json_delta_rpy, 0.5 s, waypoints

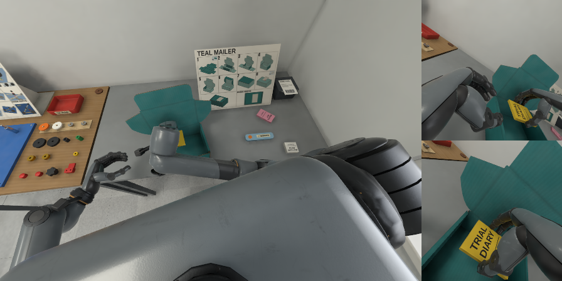R 429 47 920, 1 0 -100, 100 -5 1, 69, tips 16 6 124, 28 92 125, 6 92 125, -17 91 121. L 376 225 954, 16 -94 -28, -99 -17 1, 36, tips 17 -21 123, 26 -73 125, 6 -73 125, -15 -73 121. Base. Head -20 63. Camera 110 -21 1457, 43 -16 -89, -34 -94 0

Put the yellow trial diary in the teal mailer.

{"right": {"position": {"x": -1.2, "y": -0.7, "z": -90.4}, "rotation": {"roll": 0.1, "pitch": 0.0, "yaw": 0.2}, "grip": 0.58, "thumb": {"thumb_x": 1.0, "thumb_y": 14.0, "thumb_z": -0.2}, "index": {"index_x": -0.9, "index_y": -7.0, "index_z": 0.6}, "middle": {"middle_x": 0.0, "middle_y": -5.0, "middle_z": -0.1}, "ring": {"ring_x": 0.0, "ring_y": -0.4, "ring_z": 0.1}}, "left": {"position": {"x": -0.1, "y": -0.1, "z": 0.0}, "thumb": {"thumb_x": 0.1, "thumb_y": 0.2, "thumb_z": 0.0}, "middle": {"middle_x": 0.0, "middle_y": 0.4, "middle_z": 0.2}, "ring": {"ring_x": -0.1, "ring_y": 0.0, "ring_z": 0.0}}, "base": {"forward": 0.0, "left": 0.0, "turn_left": 0.1}, "head": {"pan": 0.2, "tilt": 0.0}}
